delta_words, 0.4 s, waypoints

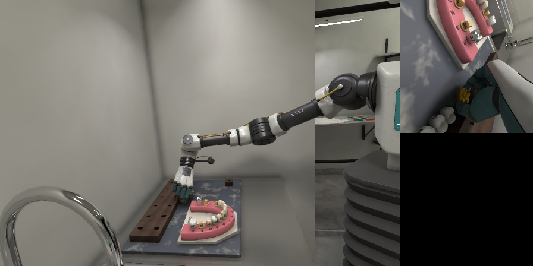R -113 457 911, -34 94 -3, 8 0 -100, 11, tips 15 29 124, 16 66 125, 6 44 72, -10 40 64, -21 39 58. Base. Camera 486, -2 19 98, 100 9 0

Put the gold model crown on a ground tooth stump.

R left 2 up 28 near 8 cw 5 close 11t501514495i502484495m500500495r500500496l500500497 B500500500
